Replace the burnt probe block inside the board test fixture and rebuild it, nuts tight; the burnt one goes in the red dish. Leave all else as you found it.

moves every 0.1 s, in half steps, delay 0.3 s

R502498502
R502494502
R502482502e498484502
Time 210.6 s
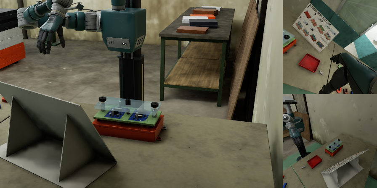C522 R410595606501600500461500408096t515488623i521606624m504606625r487607622l472604602e361574680

R504466501e498468502
R504452501e500456500
R504444501e500452500
R502444500e500452500
R502452502e498456502
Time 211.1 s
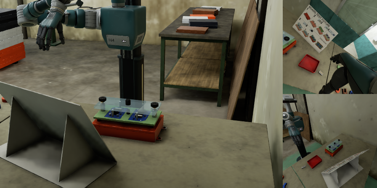C522 R410590606501600500461500408096t515488623i521606624m504606625r487607622l472604602e361570680

R502456502e498456502
R504454501e498454502
R504456501e498456502
R504466501e498462502
R502482502
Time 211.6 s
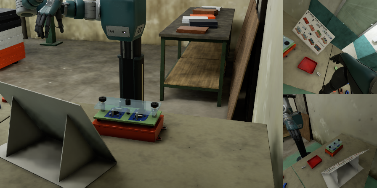C522 R410577606501600500461501408096t515488623i521606624m504606625r487607622l472604602e361558680

hold
hold
hold
hold
hold
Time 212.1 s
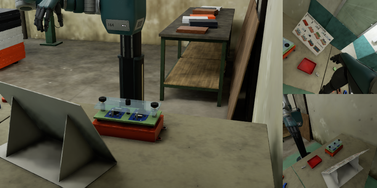C522 R410571606501600500461501408096t515488623i521606624m504606625r487607622l472604602e360550680

B500504500
B501512499
B502522498
B504532496
B505542496
B505551495
B506557494
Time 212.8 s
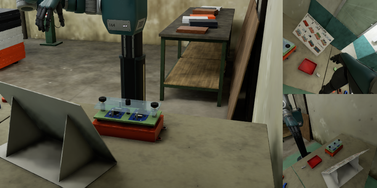C522 R412571606501600500460501408096t515488623i521606624m504606625r487607622l472604602e364550678

B506562493
B507567493
B507570493
B508571493
B507571493
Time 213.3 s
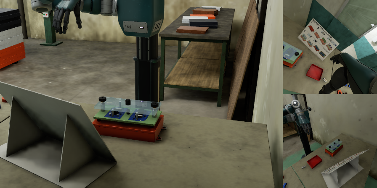C522 R435571593501600500459500409096t515488623i521606624m504606625r487607622l472604602e387550667

B507570493
B507566493
B507561494
B506555495
B505549495
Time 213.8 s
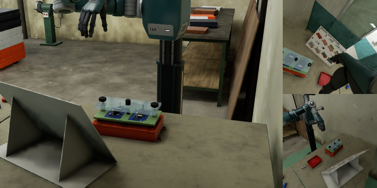C522 R464571576501600500456501410096t515488623i521606624m504606625r487607622l472604602e417550651

B504540496
B503531496
B502521498
B501511499
hold
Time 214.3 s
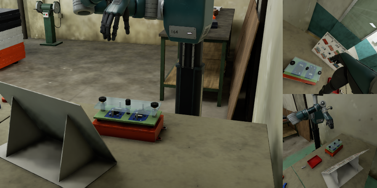C522 R485571562501600500454501411096t515488623i521606624m504606625r487607622l472604602e440550639

hold
hold
hold
hold
hold
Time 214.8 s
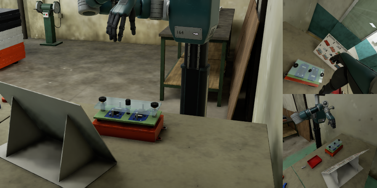C522 R489571560501600500454501411096t515488623i521606624m504606625r487607622l472604602e445550637

hold
hold
hold
Ri499500500m500491500r500498500
Ri497500500m500470494r500475500l501490505
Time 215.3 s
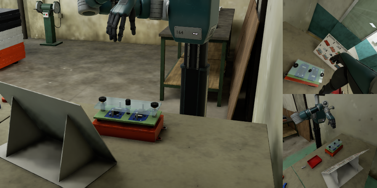C522 R490571559501600500454501411096t515488623i521606624m504606625r487607622l472604602e445550636

Ri495500500m501448474r501445484l504460505
Ri495500500m502451454r502442458l507438483
Rm502473459r502465448l506450456
Rm501492477r501489468l503479457
Rl500499478
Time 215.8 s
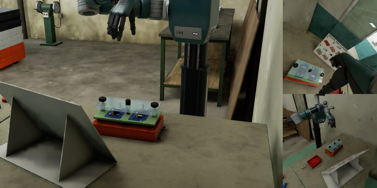C522 R489571559501600500454501411085t515488623i518605624m504571616r488575620l473587609e445550636

Rr501500498l500501495
Rt500501501i500494502r500501496l500501496
R498510498t500507502i500487502r500501496
R491526498500498500500t500512501i500484501
R481548496500494500500t500514501i500489500
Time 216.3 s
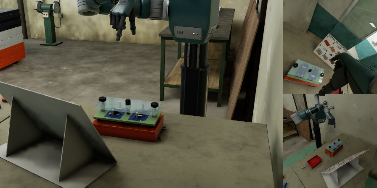C522 R489571559501600500454501411072t515488623i515605624m506544575r490539570l479539563e445550636

R472566492500492502500i500491500
R465582489500492502500i500495500
R461590488498490500500t500503499i500496500
R459596488498490500500t500508500i500496500
R457596489498490502500t500504500i500498500e490540539
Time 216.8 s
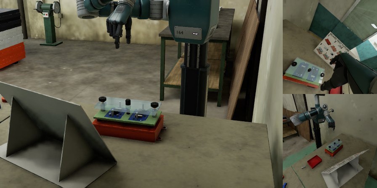C522 R485580558501600501457501410046t515504626i515587626m506544575r490540566l478540560e443556640

R459596488500490502500t501518498i502480497m500500498r500500498l501500498e491536537
R459594488500490500500t500499500i500498500m500500499r500500499l500499500e496536529
R461590490500490500500t500501500e499536523
R463582491498492502500m500500501r500500501l500500501e500530518
R474564493498494502500
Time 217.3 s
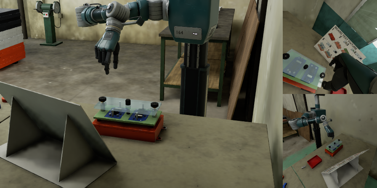C522 R474604555500600500466500406032t515513625i516576625m506544574r490540566l479540559e440567648

R482544494498496500500
R491524498
hold
R502500502
hold
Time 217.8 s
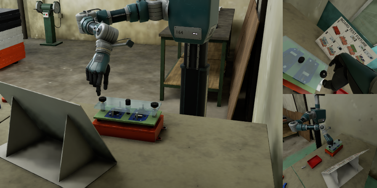C522 R466623552500600500472500404032t515514625i515579626m506544574r490540566l479539560e440574652

hold
hold
hold
R504498501
R506496501
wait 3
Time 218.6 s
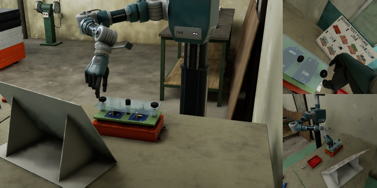C522 R465625552500600500472500404032t515514625i515579626m506544574r490540566l479539560e440574653

R505514503
R507528505
R509532506
R512522510
R529512520
R541502528
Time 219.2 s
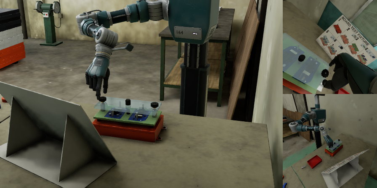C522 R466627553500600500472500404032t515514625i515579626m506544574r490540566l479539560e441576653

R535498531
R519498531
R504500530
R496500528
R487500525i499493499
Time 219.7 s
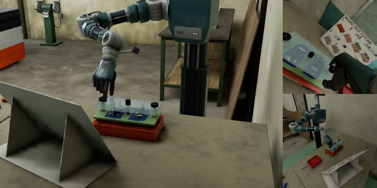C522 R472630557500600500472500404033t515514625i515581626m506544574r490540566l479539560e441578655

R478500521502500502500i498492499
R468500513i498494499
R464498502i497500500
R471498490
R482500483i498506501
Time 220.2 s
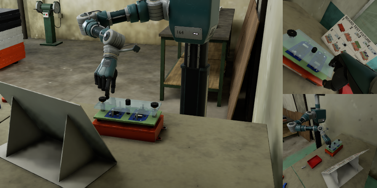C522 R472630564500600500474500404031t515514625i517576625m506544574r490540566l479539560e440577661

R493500477i498508501e501494484
R505500474i499510501
R519500473i500511501
R530498477i500510500
R542498485i501506500
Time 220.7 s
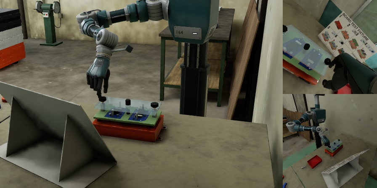C522 R465630563500600500472500404029t515514625i514572625m506543574r490540566l479539560e439576662

R540498496
R533498509i503494500
R522498518i503492500
R509498523i502493500
R499500525i500492500
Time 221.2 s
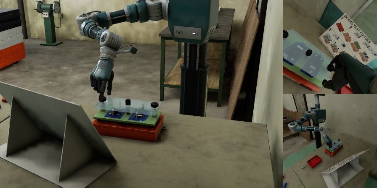C522 R470630558500600500472500404037t515514625i513589625m506544574r490540566l479539560e440577655

R489500525i499491500
R480500521i499492500
R470500512
R467498501i498500500
R471500490i497503500
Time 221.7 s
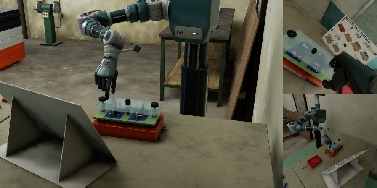C522 R473630562500600500473500404034t515514625i517582625m506544574r490540566l479539560e440576659

R480500482i497506500
R493500477i498508500
R507498474i498510501
R519498473i499511501
R529498475i500512501
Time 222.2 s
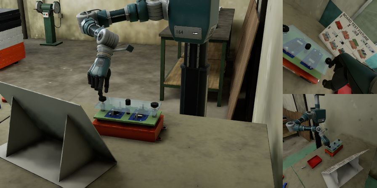C522 R465630564500600501473500404028t515514625i515571625m506544574r490540566l479539560e439576662

R541496483i501509500
R544496495
R535498509i503495500
R522500518i502493500e497494507
R507500523i501493500
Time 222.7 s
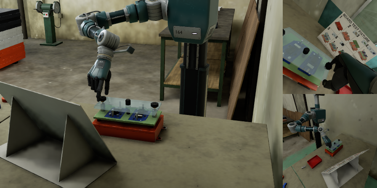C522 R468630558500600501472500404037t515514625i512588625m506544574r490540566l479539560e440577656

R499498525i500491500
R488498523i499490500
R480500521
R480500512i498495500
Ri498500500
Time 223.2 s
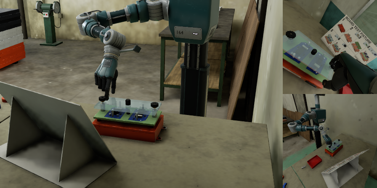C522 R473630561500600500473500404035t515514625i516585625m506544574r490540566l479539560e440576658

Ri498503500
Ri498504500
R502500498i499506500
R491500498i499507500
R481500496i499509500
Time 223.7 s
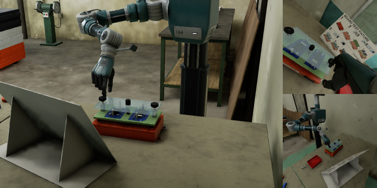C522 R469630565500600500473500404029t515514625i515573625m506544574r490540566l479539560e439575662

R478500490i499510500
R480500484i499512501
R491500475i499514501
R506500472i499515501
R521498473i500511500
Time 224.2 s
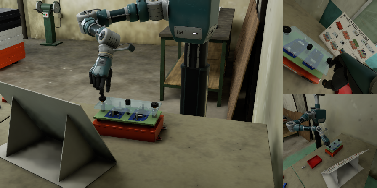C522 R467630564500600500473500404029t515514625i515572624m506544574r490540566l479539560e439575662

R531496481
R535496491i502500500
R533496499i502495500
R526498509i502493500
R520498518i501492500
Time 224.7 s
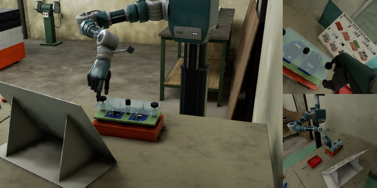C522 R467630558500600501472501404037t515514625i513589625m506544574r490540566l479539560e440576657

R509500523i500492500
R501500524i500491500
R489500525i499490500
R478500521i499492500
R468500513i498495500
